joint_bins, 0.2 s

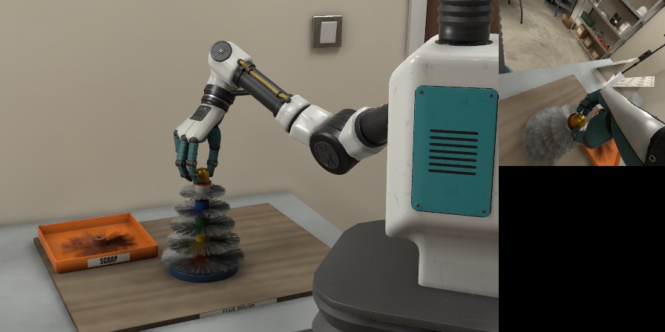R joints 49 35 70 66 -109 -66, 538 -395 981, 0 1 -100, 35 94 1, 32, tips 15 23 124, 24 70 125, 6 70 125, -10 40 66, -22 39 59. Torso joints 359. Base. Camera -97 1001 1468, 34 -89 -29, -93 -36 0

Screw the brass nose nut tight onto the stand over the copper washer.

128 128 127 127 128 128 84 128 128 128 128 128 128 128 128 128 128 128 128 128 128 128 128 128 128 128
